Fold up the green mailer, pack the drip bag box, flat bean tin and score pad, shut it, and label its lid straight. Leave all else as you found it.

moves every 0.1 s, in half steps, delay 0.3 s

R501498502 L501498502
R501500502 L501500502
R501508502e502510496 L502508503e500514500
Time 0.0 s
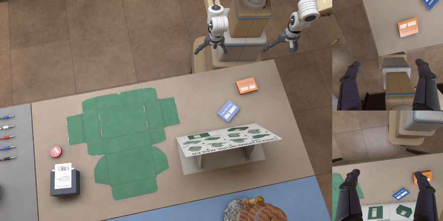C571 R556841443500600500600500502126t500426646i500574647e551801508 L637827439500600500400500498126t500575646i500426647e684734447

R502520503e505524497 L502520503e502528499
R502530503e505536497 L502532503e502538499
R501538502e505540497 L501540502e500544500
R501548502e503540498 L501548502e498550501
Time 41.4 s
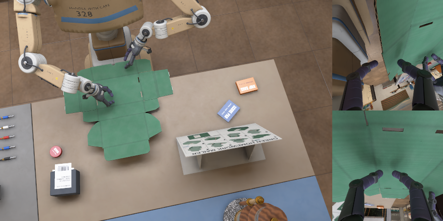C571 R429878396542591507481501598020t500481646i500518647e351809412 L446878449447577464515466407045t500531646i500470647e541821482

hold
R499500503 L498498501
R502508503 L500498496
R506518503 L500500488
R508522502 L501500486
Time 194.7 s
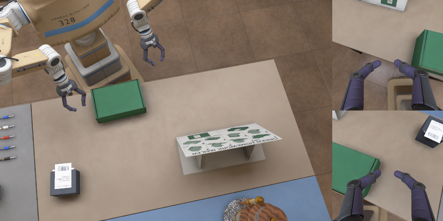C571 R397846373532582453417500444030t500476646i500523647e344757377 L488846435532582453417500444030t500523646i500477647e505755481

B495482534
B497490519
hold
hold
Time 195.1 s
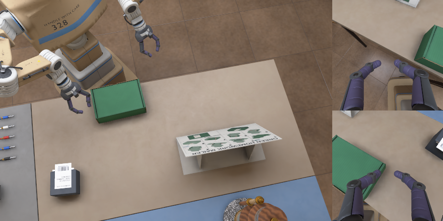C571 R404846372539582458428500431030t500476646i500523647e352757367 L484846448540582459427500431030t500523646i500477647e492755497

hold
hold
hold
R483502466503510485500t500502499i500496499
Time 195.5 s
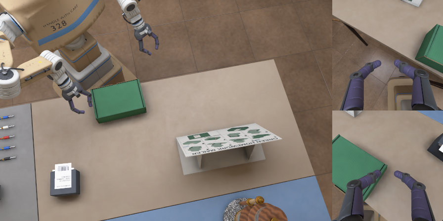C571 R405846372540582459429500429030t500476646i500523647e354757365 L483846449540582460429500430030t500523646i500477647e490755499

R470508432505520469500t500510497i500485495
R460510415506524462500t500504499i500493498
R456510417503524461500t500512496i500483494
R452508417502526460500t500497502i500506503
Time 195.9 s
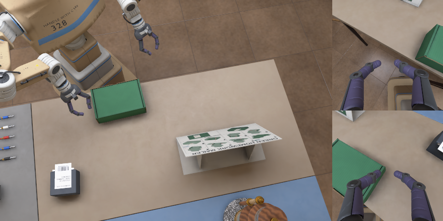C571 R403847367544580458426506433028t500477646i500522646e349759363 L483846450540582459429500430030t500523646i500477647e490755499

R447506422504528459500t500496502
R438504425503528457500i500511504
R428504428502528455500
R423504436501526458500
